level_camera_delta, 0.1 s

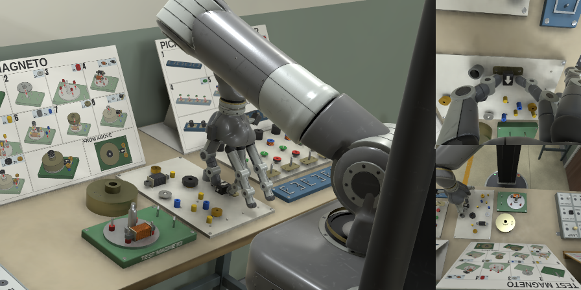R 99 751 1499, 2 100 -1, 70 -2 -72, 29, tips 0 -27 176, 30 115 165, 0 25 179, -30 115 165. Camera 778, 5 40 91, 99 -11 0

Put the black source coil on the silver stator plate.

R500498500500500500503t500496500i500509493m500500499r500509493
